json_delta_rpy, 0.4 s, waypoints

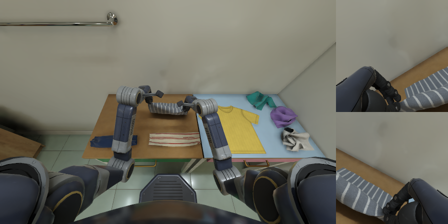R 524 -104 895, 11 21 -97, 99 -2 10, 0, tips 15 36 125, 24 45 124, 7 48 125, -10 43 56, -22 42 51. L 522 102 974, 15 -10 -98, -99 -2 -15, 0, tips 15 -34 124, 24 -47 125, 6 -47 124, -10 -43 56, -22 -42 51. Base. Head 0 54. Camera 106 0 1448, 58 0 -82, 0 -100 0

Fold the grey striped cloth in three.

{"right": {"position": {"x": -10.8, "y": -0.1, "z": -7.8}, "rotation": {"roll": 0.0, "pitch": 0.5, "yaw": 0.0}, "grip": 0.01, "thumb": {"thumb_x": 1.0, "thumb_y": 12.5, "thumb_z": -3.9}, "index": {"index_x": -1.6, "index_y": -2.9, "index_z": -1.5}, "middle": {"middle_x": -0.8, "middle_y": -4.7, "middle_z": -2.5}, "ring": {"ring_x": 0.2, "ring_y": -0.4, "ring_z": 0.0}, "little": {"little_x": 0.4, "little_y": 0.0, "little_z": -0.1}}, "left": {"position": {"x": -10.8, "y": 0.0, "z": -7.6}, "rotation": {"roll": 0.0, "pitch": 1.0, "yaw": 0.0}, "thumb": {"thumb_x": 0.5, "thumb_y": -8.4, "thumb_z": -2.3}, "index": {"index_x": -1.6, "index_y": 4.4, "index_z": -1.8}, "middle": {"middle_x": -0.3, "middle_y": 1.6, "middle_z": -0.8}, "ring": {"ring_x": -0.6, "ring_y": 0.5, "ring_z": -0.4}, "little": {"little_x": 0.4, "little_y": 0.0, "little_z": -0.1}}, "base": {"forward": 0.0, "left": 0.1, "turn_left": 0.0}, "head": {"pan": -0.1, "tilt": 0.0}}
